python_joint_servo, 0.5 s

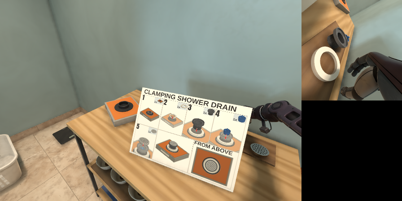R joints 77 85 -87 49 133 -41 -80, 453 -662 90, 27 -32 -91, 94 30 17, 32, tips 13 17 104, 20 62 105, 5 62 105, -8 34 56, -18 32 50. Torso joints 616. Base. Head -24 30. Camera 133 -41 523, 79 -35 -50, -41 -91 0
arm.servo_j([1.341, 1.478, -1.511, 0.849, 2.323, -0.719, -1.388])
arm.gripper.move(0.032)
arm.move_thumb(0.013, 0.017, 0.104)
arm.move_index(0.020, 0.062, 0.105)
arm.move_middle(0.005, 0.062, 0.105)
arm.move_ring(-0.008, 0.034, 0.056)
arm.move_little(-0.018, 0.032, 0.050)
torso.move(0.616)
base.move(0.000, 0.000, 0.000)
head.move(-0.421, 0.518)

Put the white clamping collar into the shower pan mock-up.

arm.servo_j([1.443, 1.419, -1.549, 0.865, 2.024, -0.893, -1.019])
arm.move_ring(-0.009, 0.034, 0.056)
arm.move_little(-0.018, 0.032, 0.051)
head.move(-0.419, 0.519)
